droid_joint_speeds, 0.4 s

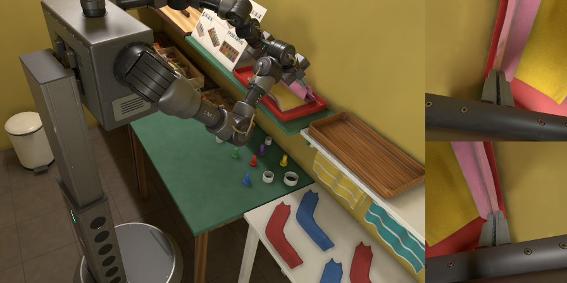R joints 41 8 -13 96 12 -95 -82, 712 -279 467, 66 -12 -74, 73 -13 67, 2. L joints 99 -13 -115 50 -51 -11 58, 748 -74 467, 66 -12 -75, -74 12 -67, 2. Torso joints 946. Base. Camera -306 -946 1155, 49 57 -66, 78 -62 5

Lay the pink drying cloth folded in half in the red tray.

[-0.16, 0.03, -0.04, 0.20, 0.01, -0.13, 0.05, 0.98, -0.02, 0.10, 0.06, 0.34, -0.11, -0.15, 0.16, 0.98, 0.000, 0.000, 0.000, 0.000]
